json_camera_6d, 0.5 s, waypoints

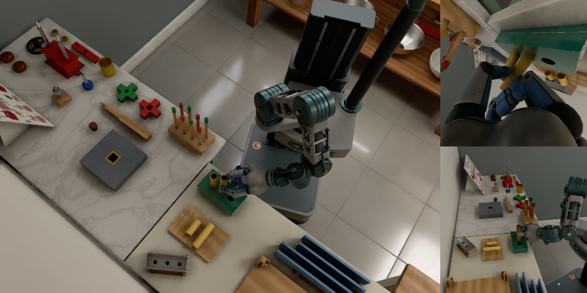R 22 128 1321, -89 12 45, -20 77 -61, 20, tips 0 -16 157, -23 0 94, 0 23 159, 17 0 124. Base. Camera 1335, 3 -44 -90
{"arm": {"position": [0.022, 0.128, 1.321], "rotation": [0.416, 0.631, 0.655, -0.202, 0.766, -0.610], "gripper": 0.020, "thumb": [0.000, -0.016, 0.157], "index": [-0.023, 0.000, 0.094], "middle": [0.000, 0.023, 0.159], "ring": [0.017, 0.000, 0.124]}, "base": [0.000, 0.000, 0.000]}

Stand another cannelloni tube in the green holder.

{"arm": {"position": [0.020, 0.144, 1.330], "rotation": [0.444, 0.527, 0.725, -0.211, 0.848, -0.486], "gripper": 0.005, "thumb": [0.000, -0.012, 0.155], "index": [-0.024, 0.000, 0.097], "middle": [0.000, 0.017, 0.157], "ring": [0.021, 0.000, 0.119]}, "base": [0.000, 0.000, 0.000]}
